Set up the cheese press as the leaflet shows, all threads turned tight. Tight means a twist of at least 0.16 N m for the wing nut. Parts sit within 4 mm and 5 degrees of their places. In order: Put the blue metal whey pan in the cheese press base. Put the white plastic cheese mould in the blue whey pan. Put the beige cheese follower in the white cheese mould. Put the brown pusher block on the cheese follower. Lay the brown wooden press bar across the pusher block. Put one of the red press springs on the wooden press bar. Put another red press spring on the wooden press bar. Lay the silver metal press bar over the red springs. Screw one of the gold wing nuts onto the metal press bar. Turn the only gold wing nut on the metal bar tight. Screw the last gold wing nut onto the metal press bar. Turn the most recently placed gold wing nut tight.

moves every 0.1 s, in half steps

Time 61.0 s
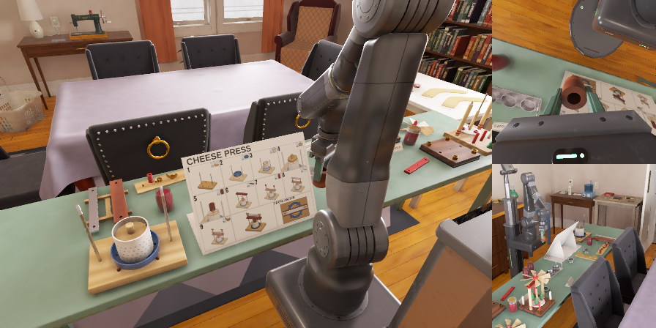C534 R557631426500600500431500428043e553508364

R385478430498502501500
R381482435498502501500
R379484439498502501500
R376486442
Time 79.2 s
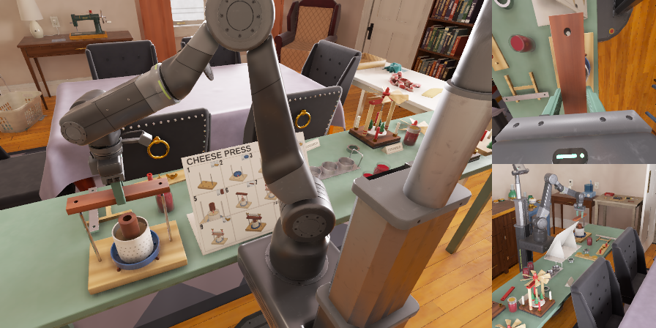C534 R422623391500600500537500407044e498514375

R501530502
R503538500
R503542500
R500540500
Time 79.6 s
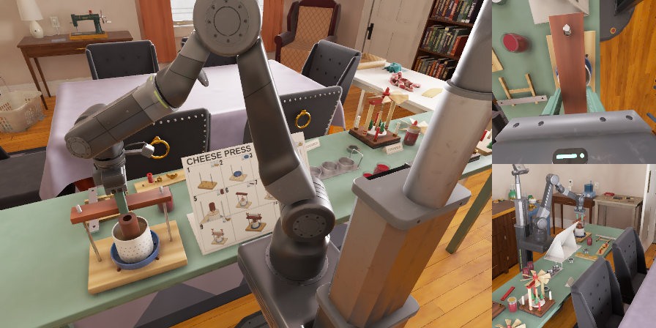C534 R422632391500600500537500407044e494516375

R502540499
R503538500
R503530500
R503520500
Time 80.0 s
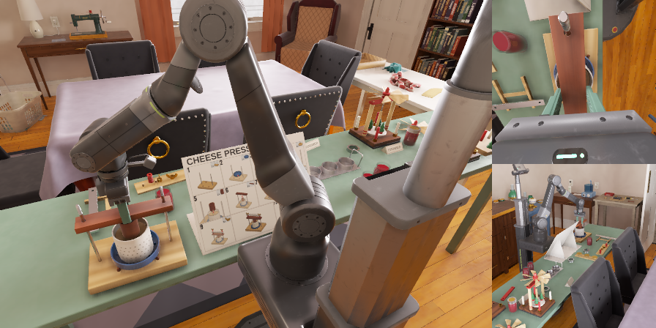C534 R422639391500600500537500407044e489518375

R503508500
hold
hold
R500498500500500500513
hold
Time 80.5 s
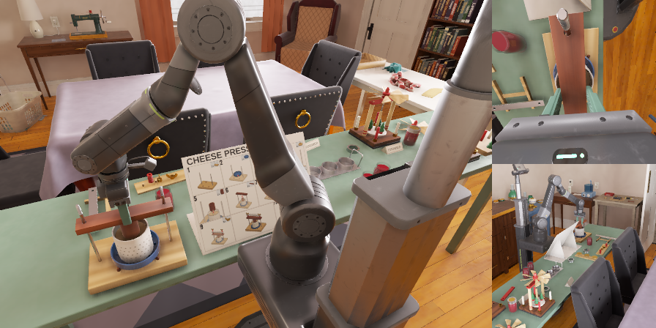C534 R422640391500600500537500407044e488518375

hold
hold
R503498500
R503486500
R502472503
